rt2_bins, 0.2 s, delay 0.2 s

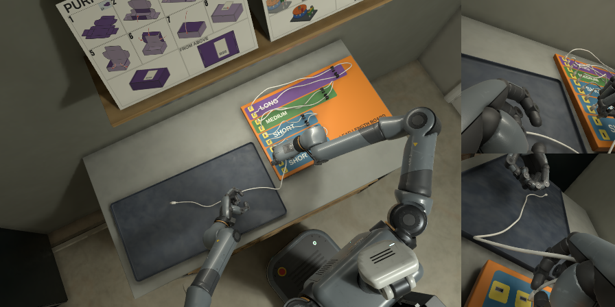R 518 -135 48, 6 8 -100, 46 88 10, 0, tips 14 36 108, 24 51 111, 6 45 63, -14 43 56. L 485 80 81, -23 -82 -53, -97 15 20, 10, tips 17 -28 107, 26 -65 108, 6 -44 75, -13 -40 67. Base. Camera 286 218 1508, 25 -14 -96, -63 -77 -5

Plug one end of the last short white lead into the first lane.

0 128 128 125 128 128 128 255 128 128 128 128 128 128 128 128 128 128 128 128 128 128 128 128 128 128 230 128 128 128 128 128 128 128 128 128 128 128 128 128 128 128
